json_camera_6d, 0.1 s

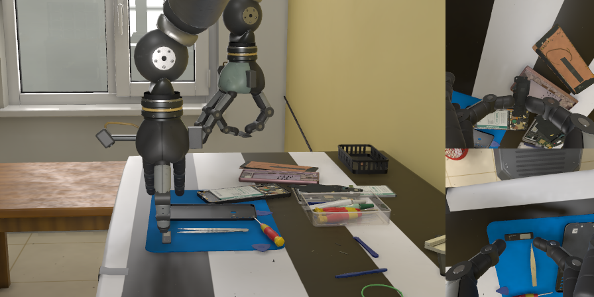R -87 98 975, 0 98 21, -6 -21 97, 38, tips 0 -29 145, 23 101 130, 0 27 146, -23 99 132. L 38 -28 1307, 0 97 23, 93 -8 35, 13, tips 0 16 128, 23 -91 138, 0 -14 131, -23 -91 138. Base. Camera 1051, 0 -97 -22
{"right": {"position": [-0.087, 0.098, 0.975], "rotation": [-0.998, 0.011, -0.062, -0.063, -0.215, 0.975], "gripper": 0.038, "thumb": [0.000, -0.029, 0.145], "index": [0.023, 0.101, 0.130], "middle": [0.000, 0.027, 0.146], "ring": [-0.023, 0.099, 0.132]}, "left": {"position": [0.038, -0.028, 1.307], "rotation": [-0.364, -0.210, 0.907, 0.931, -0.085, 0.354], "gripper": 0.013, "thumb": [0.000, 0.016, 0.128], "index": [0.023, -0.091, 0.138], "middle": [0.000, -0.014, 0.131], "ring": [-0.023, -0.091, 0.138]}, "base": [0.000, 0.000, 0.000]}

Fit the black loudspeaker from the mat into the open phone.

{"right": {"position": [-0.084, 0.101, 0.978], "rotation": [-0.998, 0.012, -0.063, -0.064, -0.216, 0.974], "gripper": 0.038, "thumb": [0.000, -0.029, 0.145], "index": [0.023, 0.104, 0.128], "middle": [0.000, 0.027, 0.146], "ring": [-0.023, 0.103, 0.129]}, "left": {"position": [0.038, -0.028, 1.307], "rotation": [-0.364, -0.210, 0.907, 0.931, -0.085, 0.354], "gripper": 0.000, "thumb": [0.000, 0.015, 0.128], "index": [0.023, -0.092, 0.137], "middle": [0.000, -0.012, 0.130], "ring": [-0.023, -0.091, 0.138]}, "base": [0.000, 0.000, 0.000]}
